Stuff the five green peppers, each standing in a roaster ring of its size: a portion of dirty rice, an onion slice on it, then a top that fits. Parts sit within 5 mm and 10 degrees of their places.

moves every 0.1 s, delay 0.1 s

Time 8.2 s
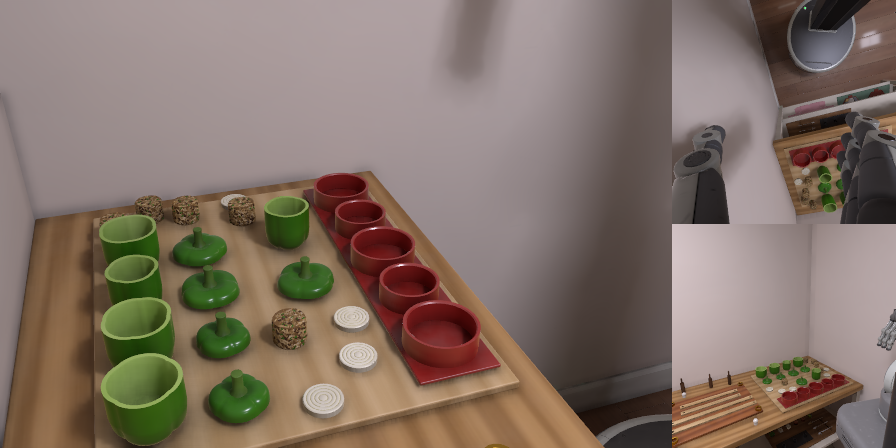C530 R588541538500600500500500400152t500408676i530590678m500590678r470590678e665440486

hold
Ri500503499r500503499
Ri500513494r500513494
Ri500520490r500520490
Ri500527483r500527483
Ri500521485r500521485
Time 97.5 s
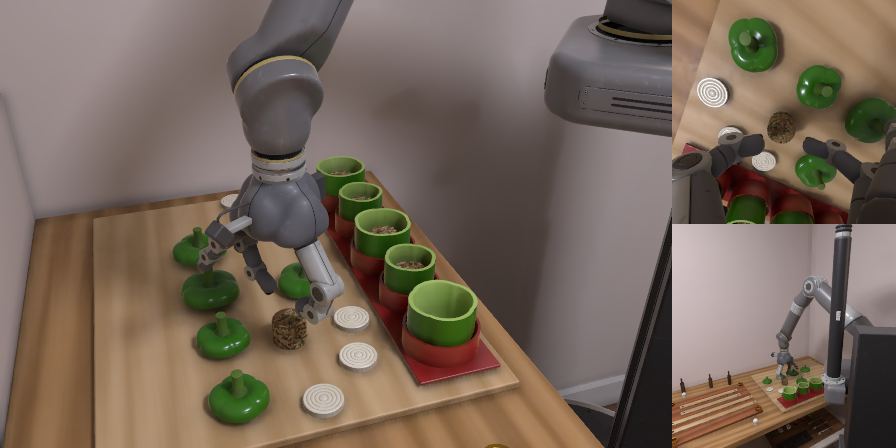C530 R484624419500600501429499570046t500464658i530624657m500533660r470625657e536476447

hold
hold
hold
hold
R502507500
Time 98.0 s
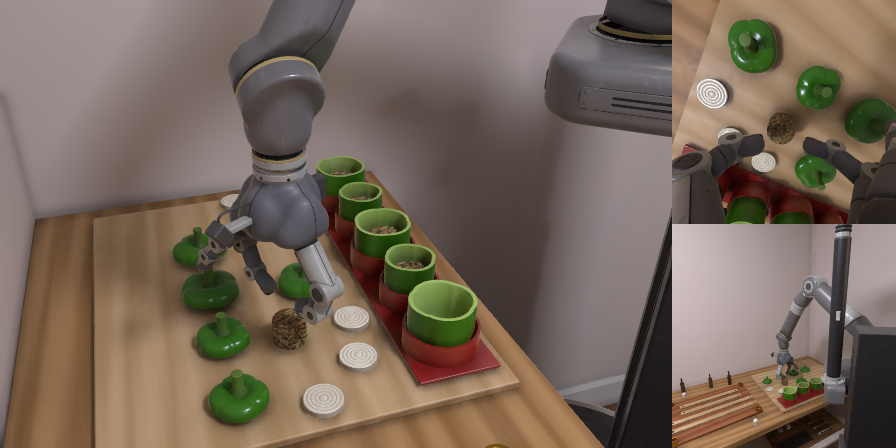C530 R484624419499600501429498571046t500464658i530624657m500533660r470625657e537476447

R503515499
R502517499
R501513499
R500506500
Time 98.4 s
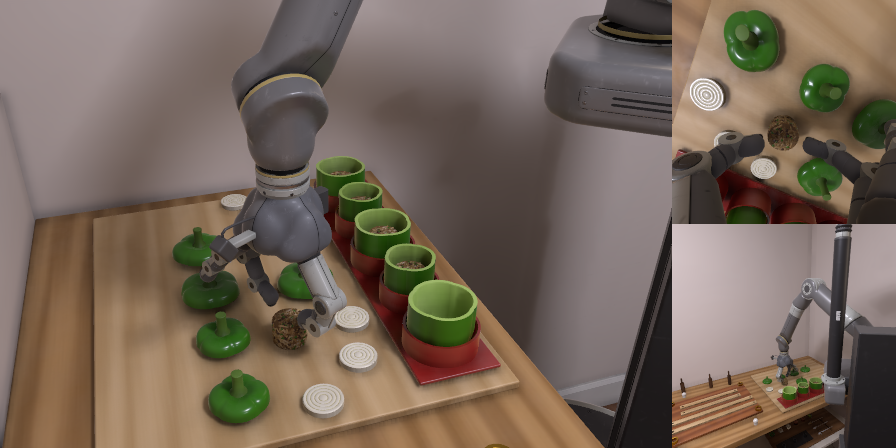C530 R485629418499600501429498570046t500464658i530624657m500533660r470625657e535479446

R500502500
hold
hold
Rt500503500m500495500
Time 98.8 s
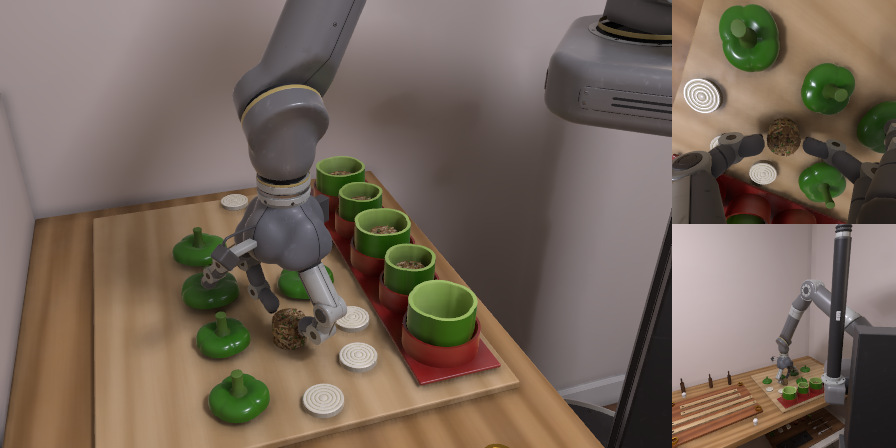C530 R485631418499600501429498571046t500464658i530624657m500533660r470625657e534480445

hold
Rt500503500m500495500
Rt500506500m500495500
Rm500495500
Rt500501499i500500501m500497498r500499501
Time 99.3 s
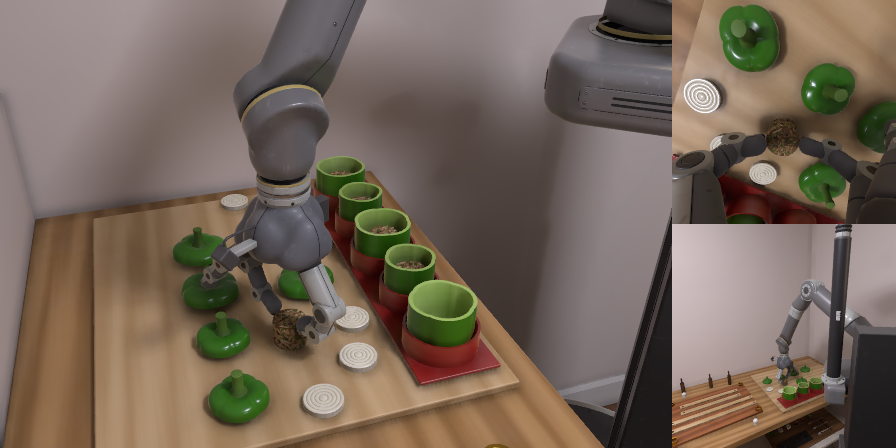C530 R485631418499600501429498570037t500468658i530624657m500528661r470625657e534480445

Rt500502499i500497503m500494497r500495504
Rt500502498i500493506r500493506
Rt500503498i500493506r500492506
R500499500t500503499i500492506r500492506
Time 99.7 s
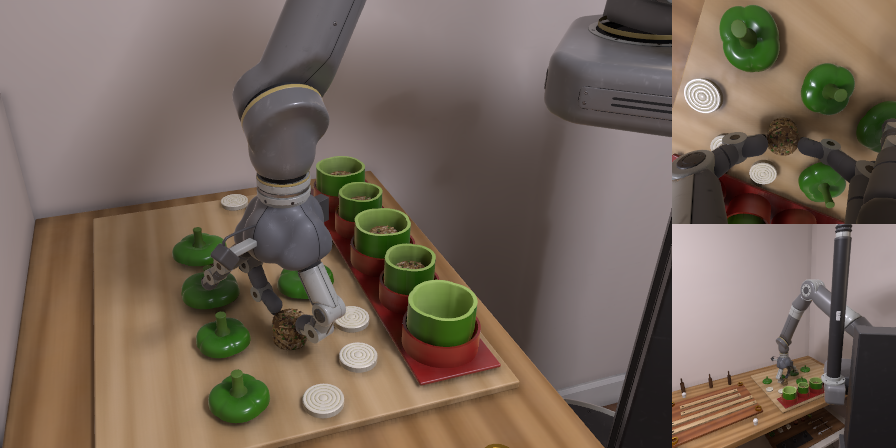C530 R485631418499600501429498570035t500468658i530622659m500527660r470621660e534480445

R500498500i500492506r500492506
R500496500t500503499i500492506r500492505
R501493500i500492505m500495499r500492505
R504486500500498500500t500504499i500492505r500492505
